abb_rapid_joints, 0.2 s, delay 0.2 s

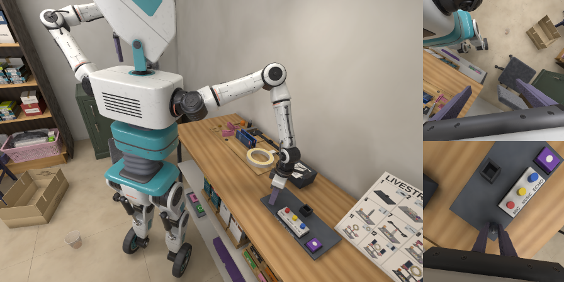R joints -49 129 -69 104 -113 -35 144, 74 -625 36, 0 0 -100, -98 20 0, 25. L joints -11 135 45 100 -40 104 -141, 339 282 472, 0 0 -100, 0 100 0, 128. Torso joints 398. Base. Camera -567 -517 720, 79 25 -56, 35 -94 6
T_ROB_R: MoveAbsJ [-48.7,129.4,-69.3,104.4,-113.0,-34.6,143.8], vmax, fine, tool0;
T_ROB_R: g_MoveTo 24.7;
T_ROB_L: MoveAbsJ [-10.9,134.6,45.0,99.5,-40.3,104.0,-141.2], vmax, fine, tool0;
T_ROB_L: g_MoveTo 128.0;
Set_torso [397.5];
Set_base [0.0,0.0,0.0];

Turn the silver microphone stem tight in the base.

T_ROB_R: MoveAbsJ [-51.2,130.0,-68.7,104.2,-111.0,-36.3,157.7], vmax, fine, tool0;
T_ROB_R: g_MoveTo 20.1;
T_ROB_L: MoveAbsJ [-10.9,134.7,45.1,99.4,-40.3,104.0,-141.2], vmax, fine, tool0;
